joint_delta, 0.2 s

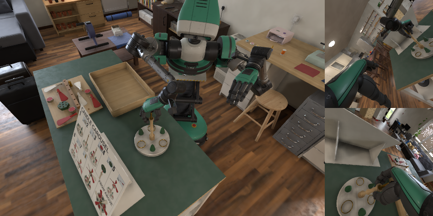R joints 139 21 -125 74 97 -105 125, 605 -217 188, -1 -1 -100, 5 -100 1, 20, tips 15 29 125, 24 64 125, 6 64 125, -10 40 62, -21 39 56. L joints 78 38 -20 114 63 -90 1, 556 149 309, 42 -6 -90, -65 67 -35, 96, tips 15 12 123, 21 -106 124, 4 -106 125, -13 -107 122, -28 -104 102. Torso joints 154. Base. Camera 1109 -154 834, -67 -2 -74, -5 100 2

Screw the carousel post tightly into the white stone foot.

R538566502614438588380499t500501500i500500500m500500500r500500501l501500502 L502499499501500498502500i500500500m500500500 B500500500
